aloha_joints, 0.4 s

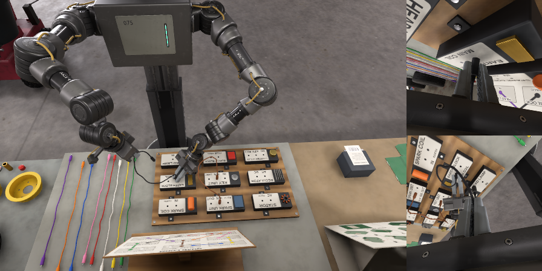R joints 103 5 -113 67 -67 41 21, 564 -40 306, -26 26 -93, -70 -71 0, 3. L joints 68 32 -117 96 -5 -20 79, 539 87 67, 41 -57 -71, 81 58 0, 11. Torso joints 905. Base. Camera 1060 174 1032, -61 3 -79, 5 100 0
[1.193, 0.564, -2.037, 1.682, -0.092, -0.349, 1.374, 0.10, 1.801, 0.091, -1.968, 1.169, -1.169, 0.720, 0.363, 0.02, 0.905, 0.000, 0.000, 0.000]

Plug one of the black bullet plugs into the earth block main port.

[1.198, 0.559, -2.036, 1.678, -0.110, -0.348, 1.385, 0.00, 1.802, 0.086, -1.974, 1.157, -1.170, 0.728, 0.357, 0.00, 0.904, 0.000, 0.000, 0.000]
